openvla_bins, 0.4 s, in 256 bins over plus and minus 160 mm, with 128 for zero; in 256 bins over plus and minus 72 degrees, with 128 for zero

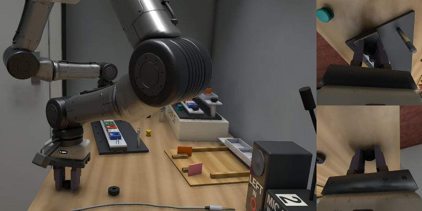R -218 184 733, -6 98 21, -100 -7 6, 26. L -221 30 1279, -6 98 21, 94 12 -33, 25. Camera 362, 6 -98 -21

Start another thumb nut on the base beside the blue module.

129 117 128 128 128 128 0 128 128 128 128 128 128 1
